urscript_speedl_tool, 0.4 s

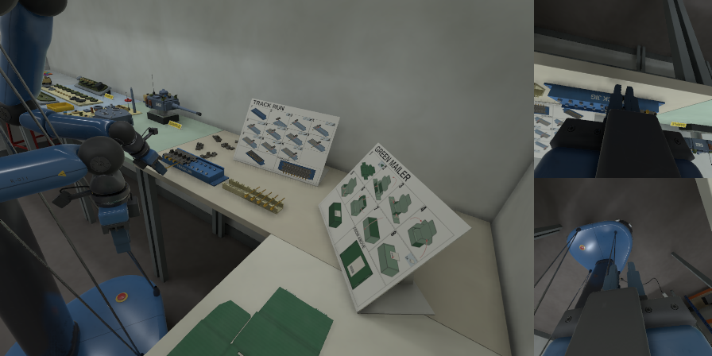R -293 459 452, 0 100 0, 44 0 -90, 18. L -366 510 897, 30 83 47, -84 0 54, 8. Base. Camera 547, 5 49 87, 100 -9 0

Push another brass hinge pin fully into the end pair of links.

speedl(in_tool([0.000, 0.000, 0.000, 0.00, 0.00, 0.00]), a=5) # right
rq_move(206) # right
speedl(in_tool([-0.015, -0.001, 0.010, 0.00, 0.00, 0.00]), a=5) # left
rq_move(255) # left
set_base([0.000, 0.000, 0.000])
